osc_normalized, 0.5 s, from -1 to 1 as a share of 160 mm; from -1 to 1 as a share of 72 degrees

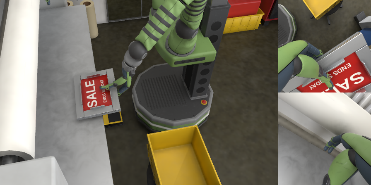R 660 81 1181, 0 0 -100, 100 0 0, 118, tips 15 -28 141, 23 110 144, 6 110 144. L 528 515 969, 89 -5 -46, 46 -2 89, 27, tips 15 -20 147, 24 -61 144, 6 -62 144. Camera 548 1367 1930, -13 -64 -76, -98 21 -1

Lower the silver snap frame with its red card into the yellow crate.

[0.000, 0.000, 0.000, 0.000, 0.000, 0.000, -1.00, 0.000, 0.000, 0.000, 0.000, 0.000, 0.000, 0.000, 0.000, 0.000, -0.322, 0.227, 0.003, 0.003, -0.008, 0.000, 0.80, 0.000, 0.000, 0.000, 0.000, 0.000, 0.000, 0.000, 0.000, 0.000]
